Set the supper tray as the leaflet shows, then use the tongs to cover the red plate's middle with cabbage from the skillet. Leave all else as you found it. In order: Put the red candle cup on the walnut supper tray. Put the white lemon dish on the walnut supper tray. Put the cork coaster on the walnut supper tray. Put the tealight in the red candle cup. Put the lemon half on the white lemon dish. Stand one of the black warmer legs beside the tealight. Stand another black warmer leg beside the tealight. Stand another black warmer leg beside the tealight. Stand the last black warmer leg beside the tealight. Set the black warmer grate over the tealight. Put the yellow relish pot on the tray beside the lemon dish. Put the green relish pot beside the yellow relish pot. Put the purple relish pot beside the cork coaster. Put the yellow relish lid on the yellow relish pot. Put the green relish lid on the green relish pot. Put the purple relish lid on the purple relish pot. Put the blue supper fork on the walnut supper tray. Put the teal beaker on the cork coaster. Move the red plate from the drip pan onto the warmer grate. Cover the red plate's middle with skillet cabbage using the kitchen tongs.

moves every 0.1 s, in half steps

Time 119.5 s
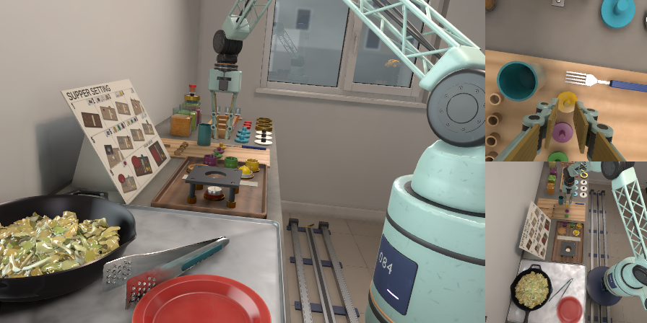C516 R486578608501600498600499494028e537420533

hold
R500502500
hold
hold
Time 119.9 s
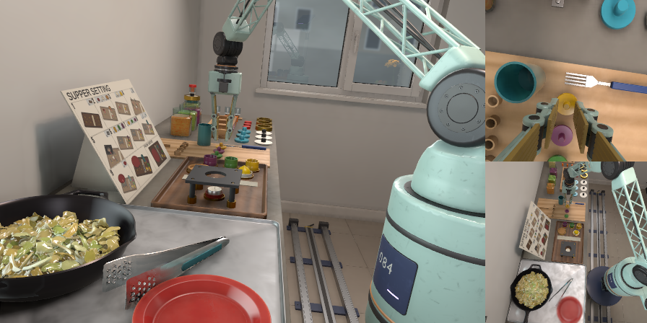C516 R486579608500600499600500494028e537420532

R500504500
R500510500
R502522501
R503526499
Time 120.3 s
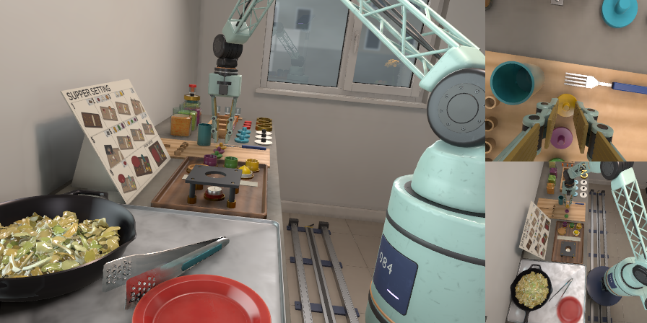C516 R486582608500600499600499494028e537421533

R500524500
R500516500
R500508500
hold
